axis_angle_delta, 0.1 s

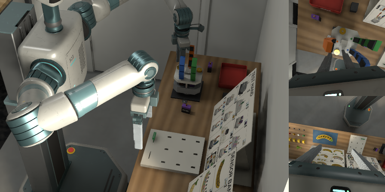R 483 -360 415, 0 0 -100, 0 100 0, 128. L 502 328 146, 0 0 -100, 38 -92 0, 42. Base. Camera 702 -1270 1435, -17 71 -68, 98 22 -1

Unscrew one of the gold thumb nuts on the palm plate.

right position: 0.0 0.0 0.0; rotation: -0.30 -0.91 0.30 0.1
left position: 0.0 0.0 -2.2; rotation: -0.44 -0.51 -0.74 0.7
